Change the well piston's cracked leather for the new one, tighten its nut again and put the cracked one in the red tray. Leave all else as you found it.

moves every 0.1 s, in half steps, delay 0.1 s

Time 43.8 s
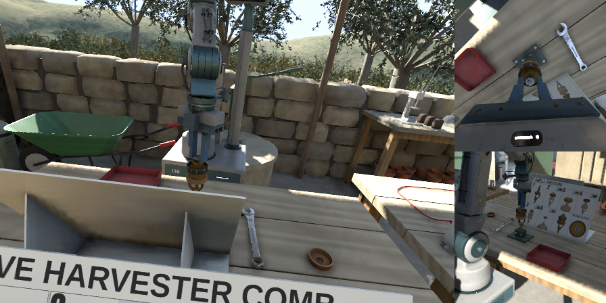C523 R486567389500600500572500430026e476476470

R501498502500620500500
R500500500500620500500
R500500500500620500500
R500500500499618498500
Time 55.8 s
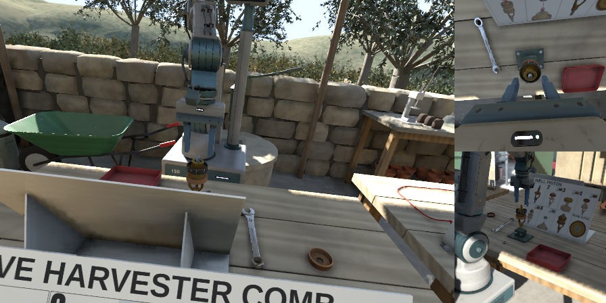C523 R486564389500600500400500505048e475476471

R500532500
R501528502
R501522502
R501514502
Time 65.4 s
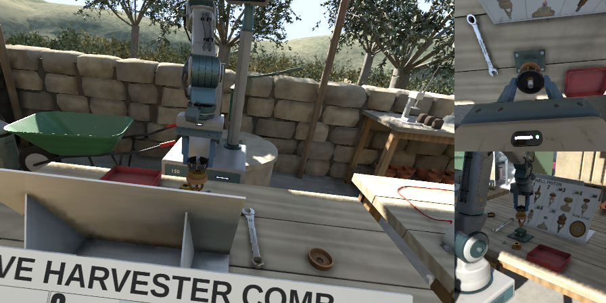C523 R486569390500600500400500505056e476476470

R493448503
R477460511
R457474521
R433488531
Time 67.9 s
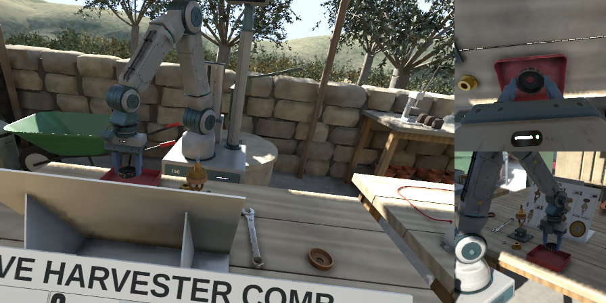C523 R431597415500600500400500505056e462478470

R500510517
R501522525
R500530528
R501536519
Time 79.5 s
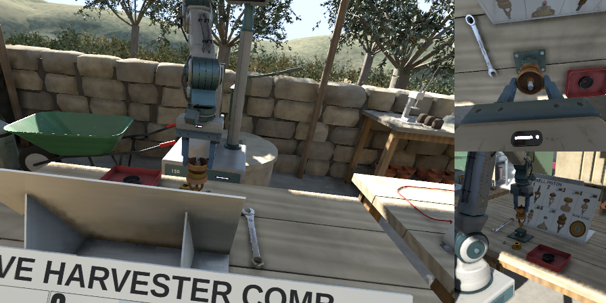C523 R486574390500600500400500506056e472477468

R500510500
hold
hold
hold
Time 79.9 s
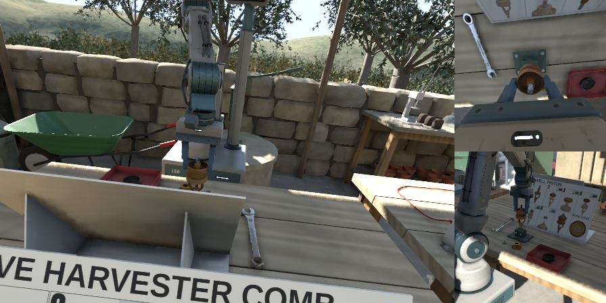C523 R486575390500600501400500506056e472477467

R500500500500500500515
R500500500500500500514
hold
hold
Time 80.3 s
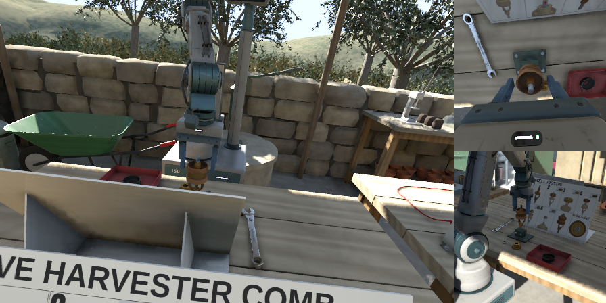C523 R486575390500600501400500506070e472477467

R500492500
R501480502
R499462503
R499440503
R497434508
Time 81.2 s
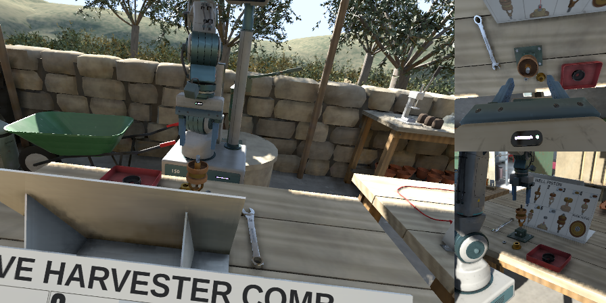C523 R485559394500600500400500506070e476475478

R466514593500498500500
R468536582500498500480
R475560561
R484584536
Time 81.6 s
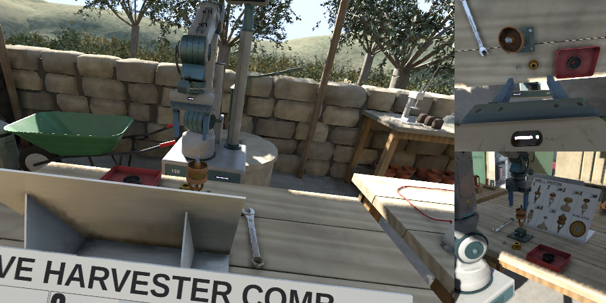C523 R477564414500600500400500505051e483474496

R493602516
R499608503
R500608500
R500596500
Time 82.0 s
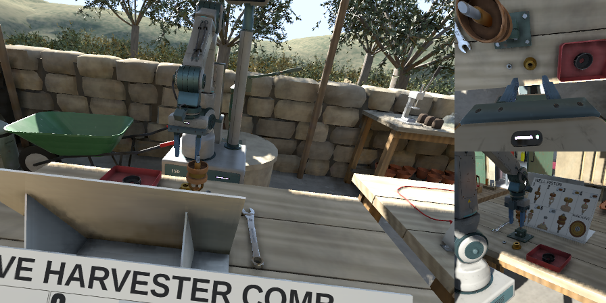C523 R475583417500600500400500505050e480474489

R500578500
R500556500
R500536500
R500518500
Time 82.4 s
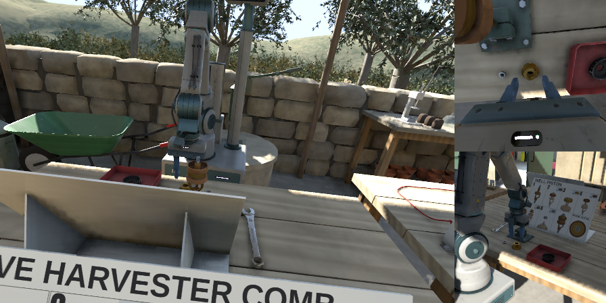C523 R476601417500600500400500505050e473475474

hold
hold
R500500500
hold
hold
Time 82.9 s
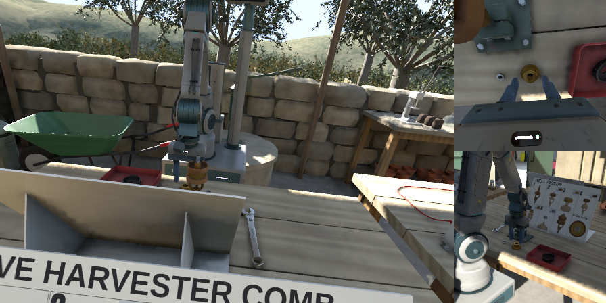C523 R476602417500600500400500505050e473476473

hold
R500508500
R500518500
R499524498e482508477
R501522497
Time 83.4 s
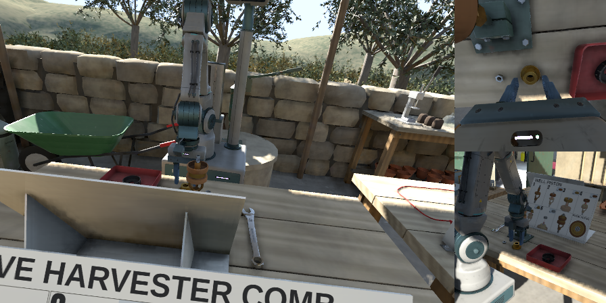C523 R476604417500600500400500505050e472476471

R500516500
R502510499
hold
hold
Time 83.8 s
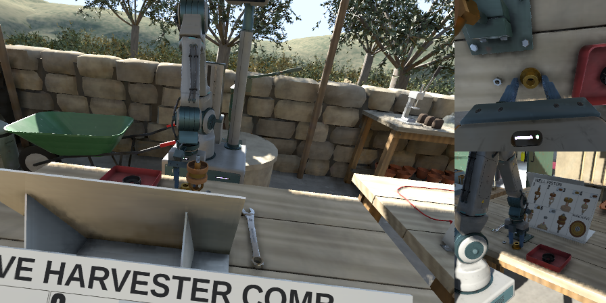C523 R476608417500600500400500505050e470477468

hold
R500500500500500500460
R498500501500500500460
R498500501500500500465
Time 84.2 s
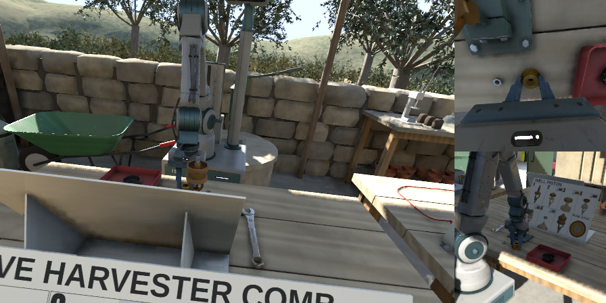C523 R476608417500600500400500505031e469477468

hold
R500500500
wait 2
R500488500
R500474500
R501448502
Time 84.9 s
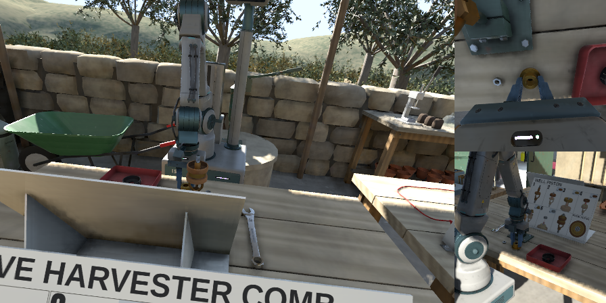C523 R476607417500600500400500505031e470477468

R501422502
R500402500
R500394500
R500390500
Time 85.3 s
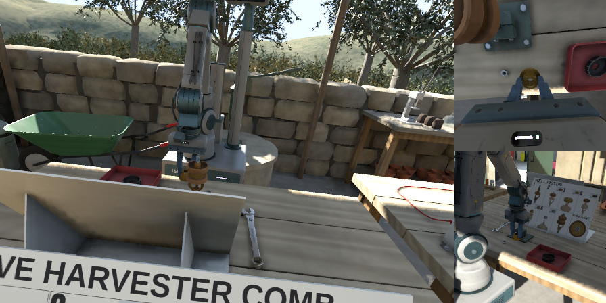C523 R476589417500600500400500505031e479474487

R500388500
R503394492
R507404480
R514426458
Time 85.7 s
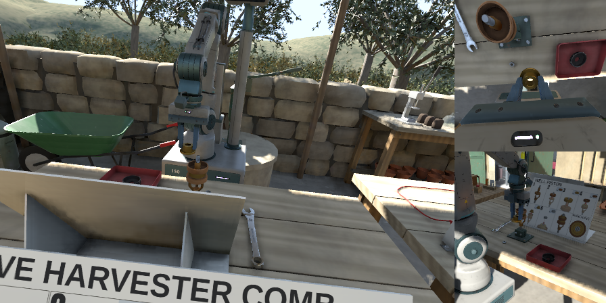C523 R476567416500600500400500505031e485474497

R521450438
R530480417
R533498410
R531506419
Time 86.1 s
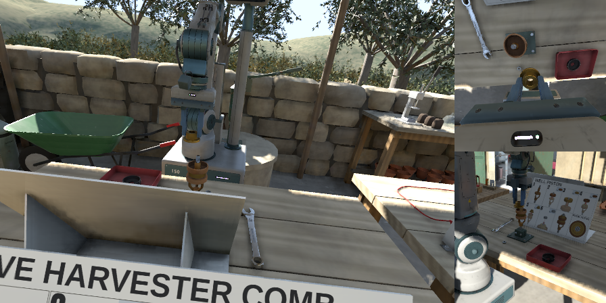C523 R480558404500600501400500505031e480474488

R523506439
R517504461
R510502477
R504500488
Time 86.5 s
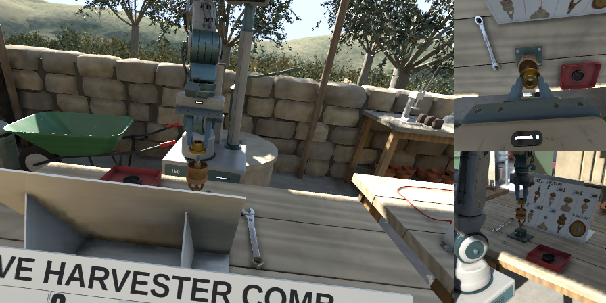C523 R486559391500600501400500505031e474476474

hold
hold
hold
R499508503
R500518504
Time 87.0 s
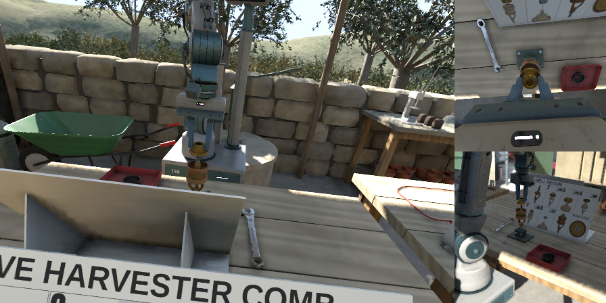C523 R486559389500600500400500505031e474476473

R499526503
R500530500
R500532500
R500530500
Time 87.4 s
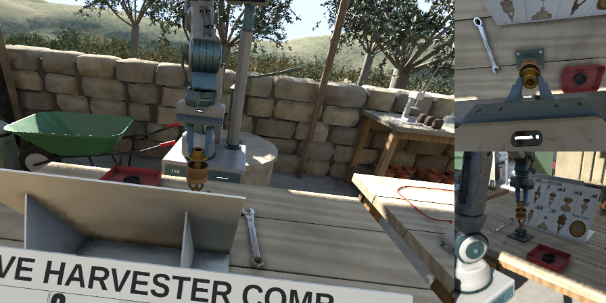C523 R486565390500600500400500505031e473476471

R500524500
R501520502
R501514502
hold
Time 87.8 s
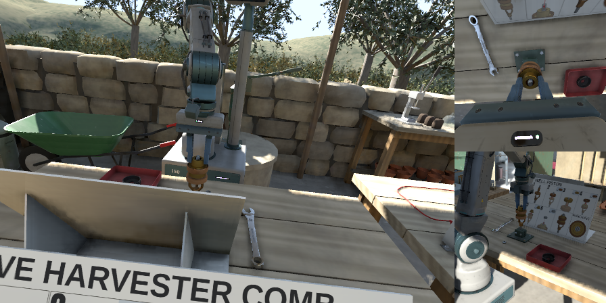C523 R486570390500600500400500505031e473477469

R498502501
hold
hold
hold
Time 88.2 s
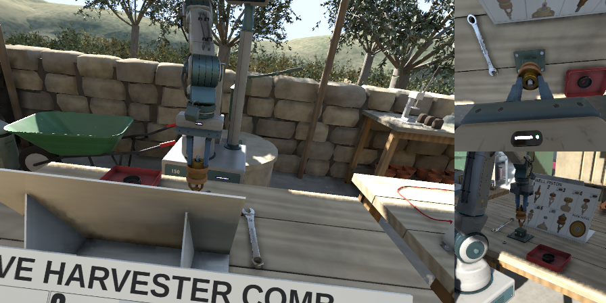C523 R486571390500600500400500505031e472477469

R501500502500502500514
R501500502500500500513
R501500502500500500500
R500500500
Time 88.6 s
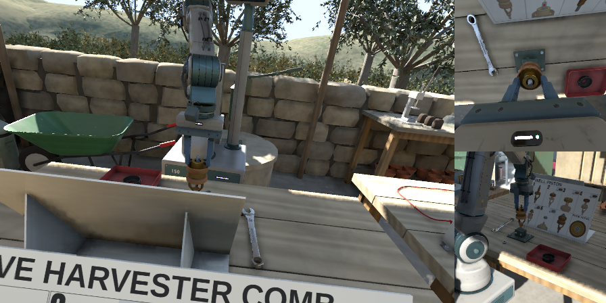C523 R486571390500600500400500505044e472477469

R500494500
R500482500
R501466502
R501448504
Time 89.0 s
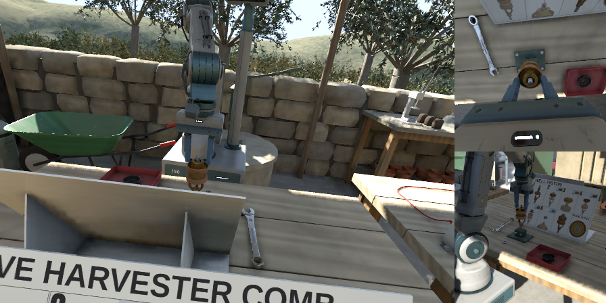C523 R486568390500600500400500506044e473476471

R504446516
R509460533
R518478557
R528492582
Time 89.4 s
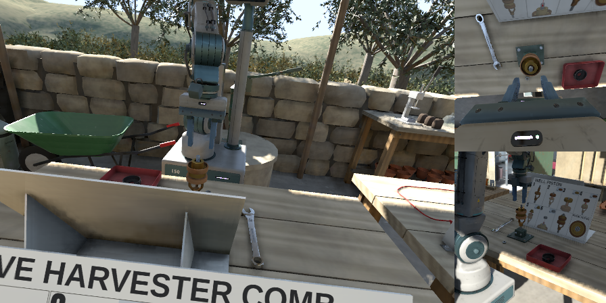C523 R488559395500600500400500506044e475475477

R529510590500500500488
R526532582
R520556561502500499500
R513580538
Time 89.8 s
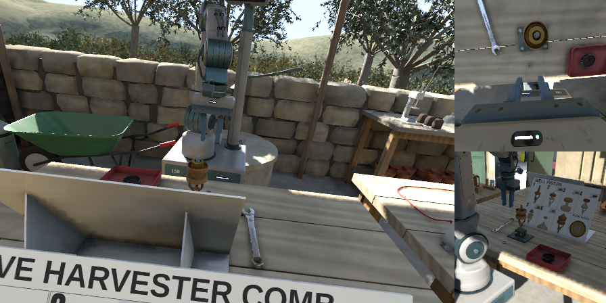C523 R493563412500600500400500506032e483474493

R505598519
R502606506
R501608502
R500604500
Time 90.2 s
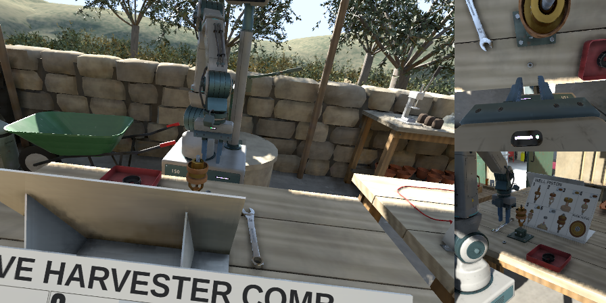C523 R494584416500600500400500506032e481474488

R499592498
R499574498e469514426
R500552500
R500532500
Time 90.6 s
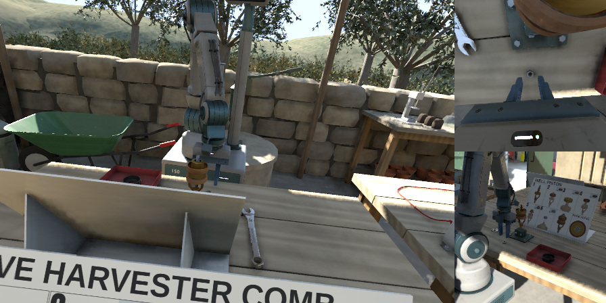C523 R494603416500600501400500506032e473477468

R502518499
hold
hold
hold
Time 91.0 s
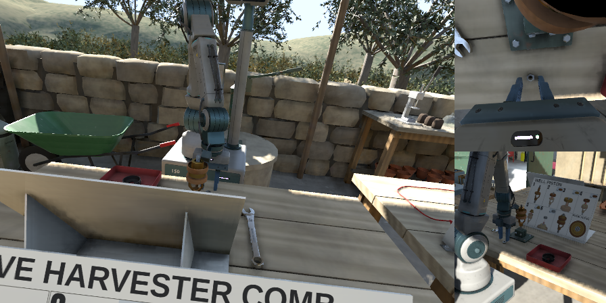C523 R494606416500600500400500506032e473478466

hold
hold
R501508502
R501516502
R500522500
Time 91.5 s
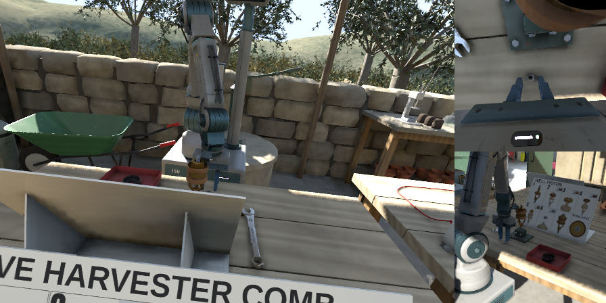C523 R494607416500600500400500506032e473478464

R500520500
R500516500
R500510500
hold
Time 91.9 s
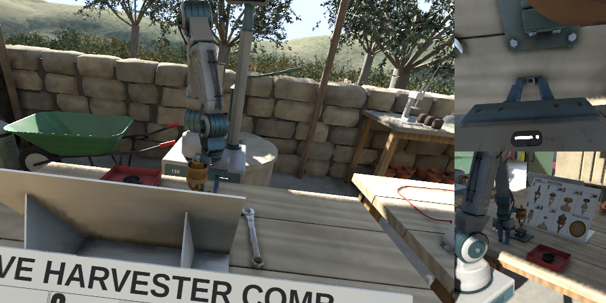C523 R494611416500600500400500506032e472479460

hold
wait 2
R500500500500500500468
hold
hold
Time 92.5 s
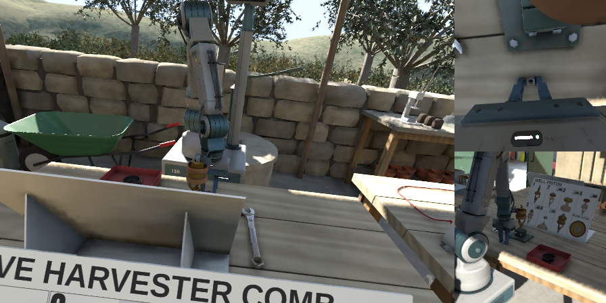C523 R494611416500600500400500506016e472479460

hold
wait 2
R500488500
R500474500
R500450500
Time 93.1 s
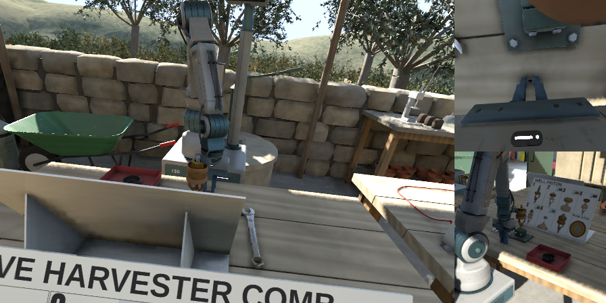C523 R494610416500600500400500506016e472479461

R500428500
R499408503500498500500
R501398502500490500500
R501396502500460500500
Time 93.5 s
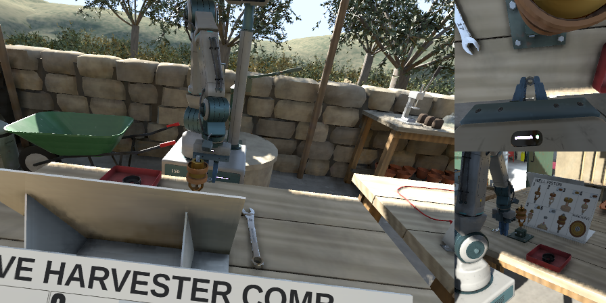C523 R494593416500600500400500505016e478474481

R500398500503426501500
R498406501503404501500
R499418498501398502500
R498426494500396500500
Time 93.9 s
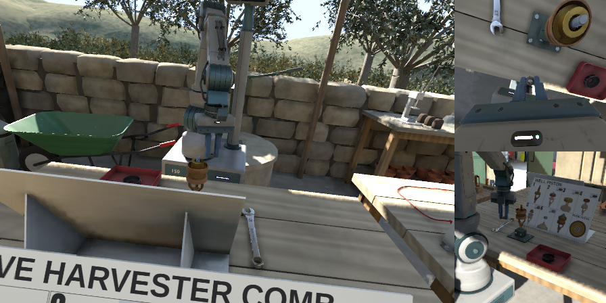C523 R494575416500600500408500461016e483474493

R495432487500398500500
R490438476501398502500
R488446464501398502500
R485458450501398502500
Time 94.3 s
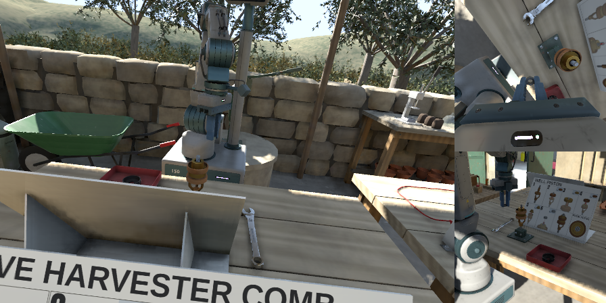C523 R494560414500600500459500409016e484474497

R480472437500398500500
R477484430500402500500
R476494428500412500500
R480500437498434501500
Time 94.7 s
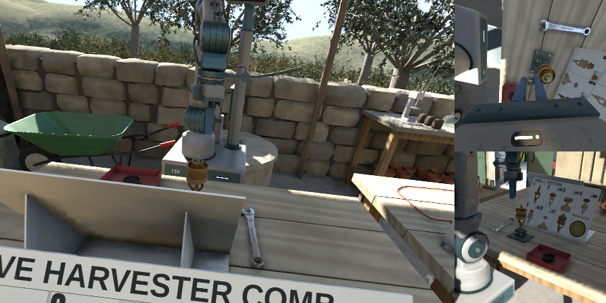C523 R490553401500600500531500405016e479474486

R485504452498456501500
R491510471498476501500
R495516483500488500500
R499514492
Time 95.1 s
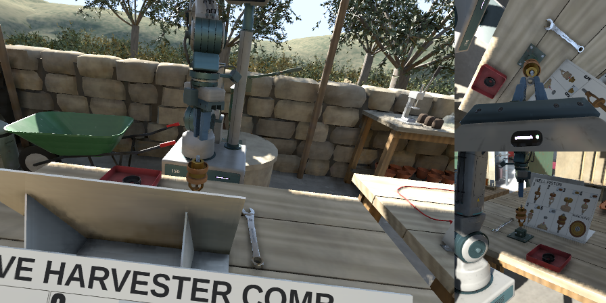C523 R487554391500600500563500422016e476475476

R499510496
hold
hold
hold
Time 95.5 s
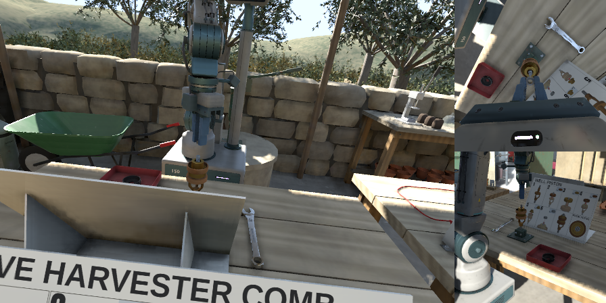C523 R486556389500600500565500424016e475475474

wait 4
R500502500
R497506499
R497510497
R497512497
R499512498
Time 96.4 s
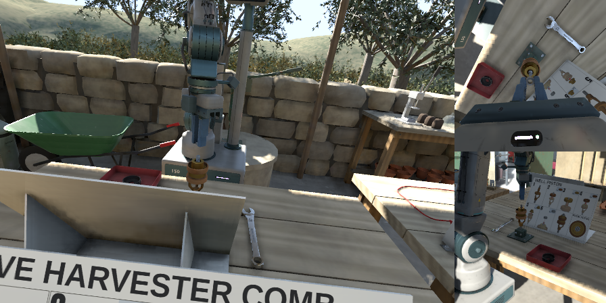C523 R486558389500600500564500424016e475476473

R500510500
R500510500
R500512500
R500512500
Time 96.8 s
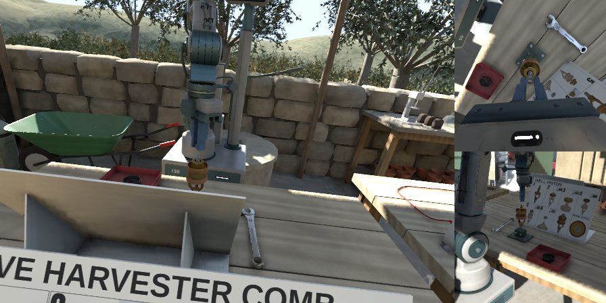C523 R486560389500600500564500424016e475476472

R500512500
R500512500
R500512500
R500510500
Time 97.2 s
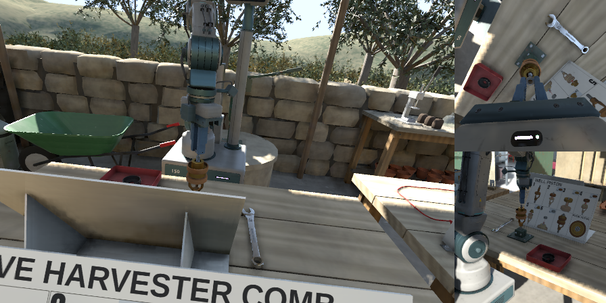C523 R486563389500600500564500424016e475476471

R500510500
R500512500
R500514500
R500512500
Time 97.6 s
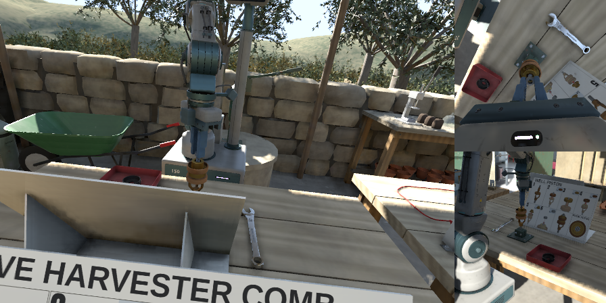C523 R486565389500600500564500424016e475476471

R500512500
R500510500
R500506500
hold
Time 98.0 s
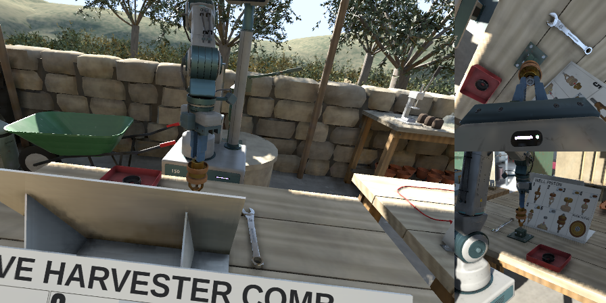C523 R486567389500600500564500424016e474476470

hold
R498504501498548501500
R498504501498596501500
R499504503500618500500
R499504503499618498500
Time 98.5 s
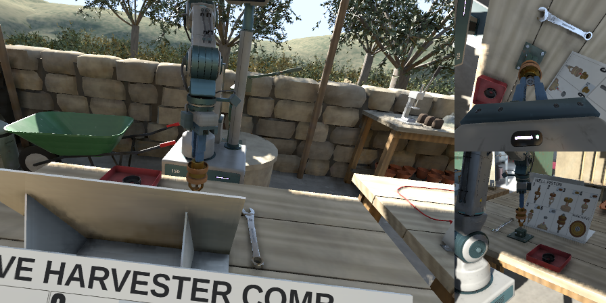C523 R486567389499600500526500403016e475476470

R499504503499620498500
R499504503499620498500
R500504504502620499500
R500504504502618499500
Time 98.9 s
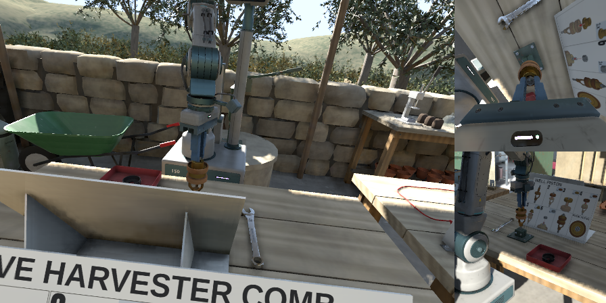C523 R486567389500600499444499417016e476476471

R501504504502618499500
R501504504499620498500
R501504504499620498500
R503504503501620497500
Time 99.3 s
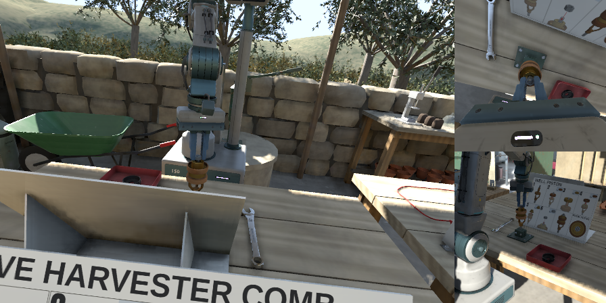C523 R486567390500600499401500489016e477476471

R503504503501620497500
R503504503501618497500
R503504501501618497500
R503504501501620497500
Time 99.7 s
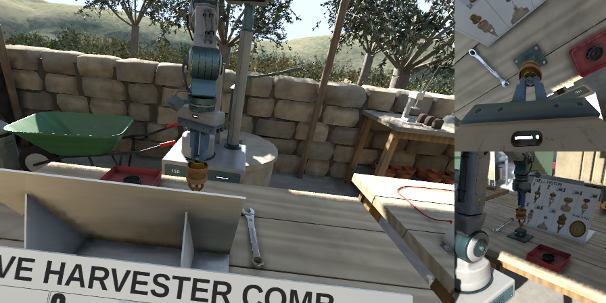C523 R486567390500600500420500560016e478476471

R504504500501620497500
R504504500501620497500
R502504499499618498500
R502504499499618498500
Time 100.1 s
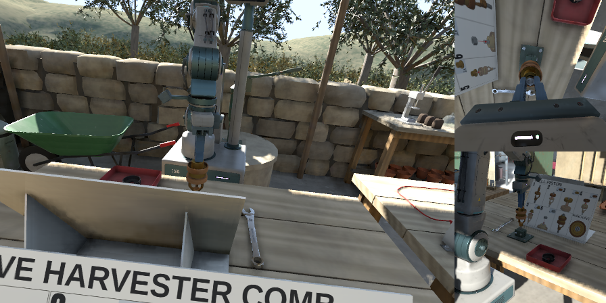C523 R487567389500600500504500600016e479476471

R502502499499620498500
R502502499499612498500
R502502499499572498500
R502502499500528500515
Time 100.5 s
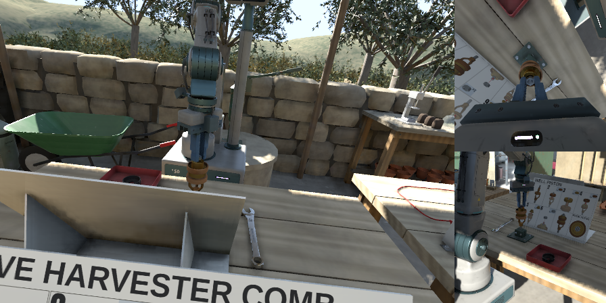C523 R487567389500600500570500572016e479476471

R502502499500506500510
R502502499
hold
R498500501500492500500
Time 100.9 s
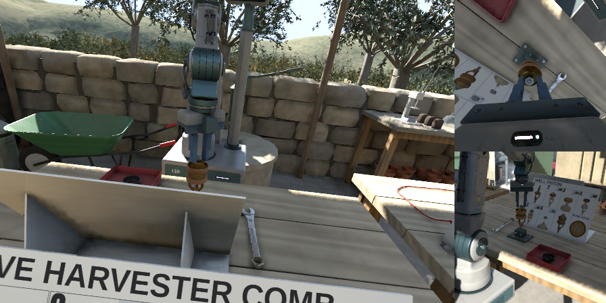C523 R487568389500600500578500562026e479476470

R499496503500452500500
R497494503500408500500
R497494503500384500500
R498498501502380499500
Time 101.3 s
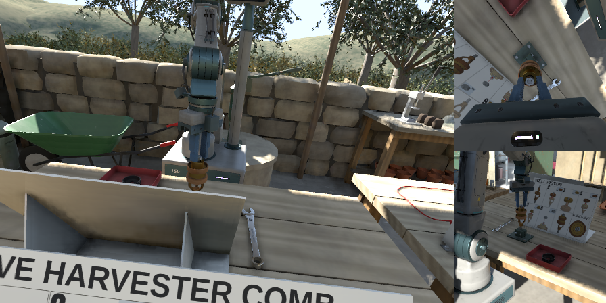C523 R487567389500600499544500590026e479476471

R500500500503380501500
R500500500501380502500
R500500500500380500500
R498500501500382500500
